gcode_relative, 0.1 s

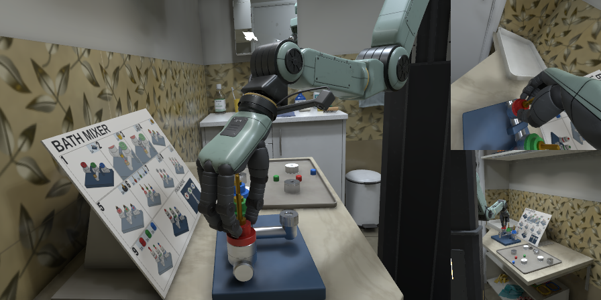R 749 -136 119, 0 0 -100, 99 -15 0, 22, tips 20 35 148, 30 77 149, 8 77 149, -13 49 76. Base. Camera 1104 140 337, -75 -62 -23, -63 78 -7

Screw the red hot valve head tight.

G91 G1 X-0.2 Y0.4 Z-0.2 A-0.1 B0.0 C-5.8 S7.5
